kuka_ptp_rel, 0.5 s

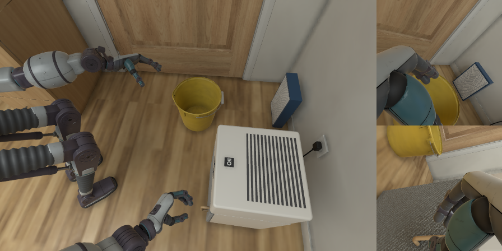R joints -15 34 9 100 9 11 -27, 338 -524 347, 55 -43 -72, 73 66 15, 26, tips 22 35 152, 30 81 154, 6 82 154. L joints 14 13 -16 116 19 -28 66, 556 26 493, 33 -83 -44, -88 -44 17, 119, tips 21 13 152, 30 -130 154, 6 -130 154. Torso joints 263. Camera 316 -631 1172, 27 42 -87, 79 -61 -4

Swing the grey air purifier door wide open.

R: PTP_REL {A1 0.87, A2 -0.02, A3 -0.26, A4 -0.62, A5 -0.68, A6 -0.44, A7 -0.78}
R: GRIP(30.2)
R: SET_thumb({thumb_x -0.2, thumb_y 0.9, thumb_z 0.7})
R: SET_middle({middle_x 0.0, middle_y -1.1, middle_z 0.0})
